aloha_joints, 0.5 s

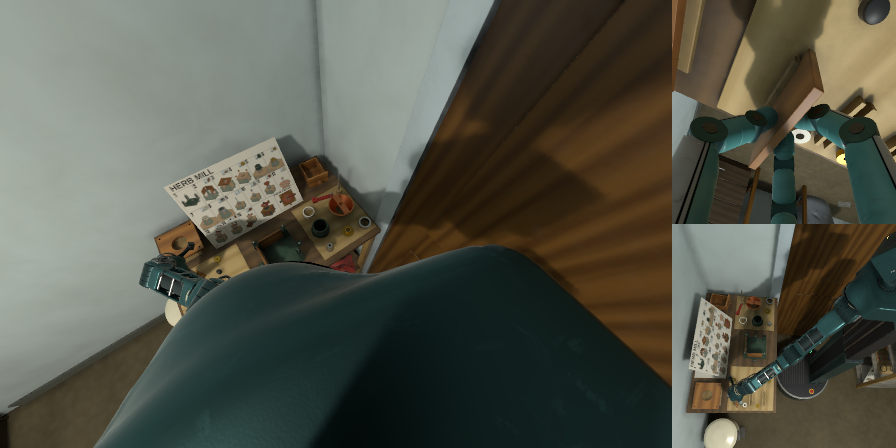R joints -36 37 38 -24 -39 -128, 536 323 867, 0 18 -98, -100 -3 0, 13, tips 0 -15 153, 13 8 153, -12 7 154. Torso joints 811. Base. Camera 82 -34 1686, 38 -25 -89, -55 -84 0
[-0.628, 0.646, 0.671, -0.412, -0.680, -2.242, 0.09, 0.000, -0.015, 0.153, 0.013, 0.008, 0.153, -0.012, 0.007, 0.154, 0.811, 0.000, 0.000, 0.000]

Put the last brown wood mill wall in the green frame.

[-0.628, 0.644, 0.673, -0.412, -0.681, -2.242, 0.13, 0.000, 0.014, 0.135, -0.017, -0.010, 0.130, 0.019, -0.011, 0.129, 0.811, 0.000, 0.000, 0.000]
